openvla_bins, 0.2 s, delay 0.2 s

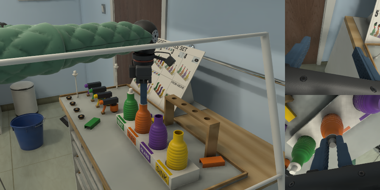R 4 13 850, 0 93 38, 1 38 -93, 15. L -279 -227 1473, 89 29 36, 24 37 -90, 78. Base. Camera 498, 0 -93 -38

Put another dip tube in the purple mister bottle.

126 123 128 128 128 128 79 128 128 128 128 128 128 181 128 128 128
